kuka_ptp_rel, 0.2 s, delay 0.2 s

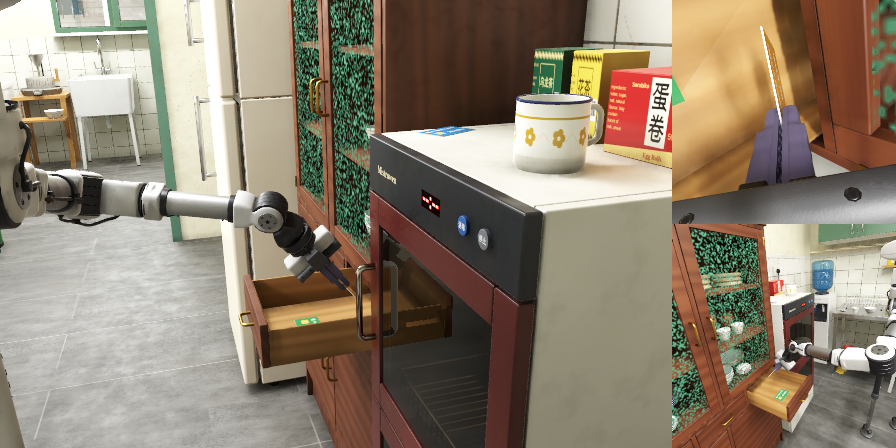R joints -40 74 100 99 122 46 66, 829 -201 123, 46 -45 -77, 55 -54 64, 1. Torso joints 630. Camera -181 -777 641, 82 48 -32, 49 -87 -3

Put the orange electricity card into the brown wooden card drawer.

PTP_REL {A1 0.29, A2 -1.66, A3 0.82, A4 -1.76, A5 1.22, A6 -1.58, A7 0.01}
GRIP(24.9)
